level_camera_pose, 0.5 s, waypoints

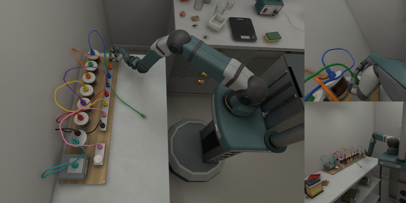R -211 920 751, -96 28 -5, -7 -5 100, 4, tips 18 32 107, 19 56 109, 6 46 62. Base. Camera 994, 5 90 44, 100 -6 0
R447730438404528495493495600004t500500500i500500500m500500500 B500500500

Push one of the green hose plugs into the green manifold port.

R447731438404529495493495600000t499504497i502488492
